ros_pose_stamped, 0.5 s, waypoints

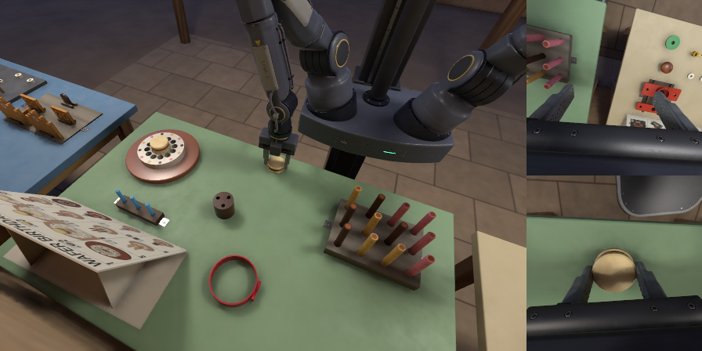R 254 -270 23, 0 0 -100, 0 100 0, 57. L 426 324 305, 0 0 -100, 0 100 0, 110. Base. Camera 813 -169 659, -61 -16 -78, -28 96 3
right_pose: {position: {x: 0.2536, y: -0.2701, z: 0.0230}, orientation: {x: 0.000, y: 1.000, z: -0.001, w: 0.002}}
right_gripper: {position: 0.0571}
left_pose: {position: {x: 0.4257, y: 0.3245, z: 0.3049}, orientation: {x: 0.000, y: -1.000, z: 0.000, w: 0.001}}
left_gripper: {position: 0.1100}
base: {forward: 0.0000, left: 0.0000, turn_left: 0.000}

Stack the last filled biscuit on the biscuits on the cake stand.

right_pose: {position: {x: 0.2569, y: -0.2853, z: 0.0479}, orientation: {x: 0.000, y: 1.000, z: 0.000, w: 0.000}}
right_gripper: {position: 0.0549}
left_pose: {position: {x: 0.4257, y: 0.3243, z: 0.3049}, orientation: {x: 0.000, y: -1.000, z: 0.000, w: 0.000}}
base: {forward: 0.0003, left: 0.0000, turn_left: 0.000}
